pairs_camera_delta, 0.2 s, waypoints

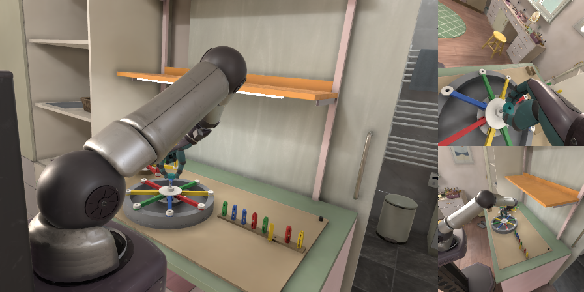R -165 97 965, -9 96 27, -100 -8 -4, 20, tips 15 27 124, 23 62 125, 7 63 125, -10 43 56, -22 42 51. Base. Camera 483, 8 -96 -26

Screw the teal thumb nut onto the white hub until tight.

position x=-1 y=+5 z=+1 rotation rx=+3.9 ry=-0.2 rz=+0.2 grip=-15 thumb thumb_x=+0 thumb_y=+20 thumb_z=-6 index index_x=-1 index_y=-8 index_z=-3 middle middle_x=-1 middle_y=-11 middle_z=-5 ring ring_x=-1 ring_y=-1 ring_z=+0 little little_x=+1 little_y=+0 little_z=+1
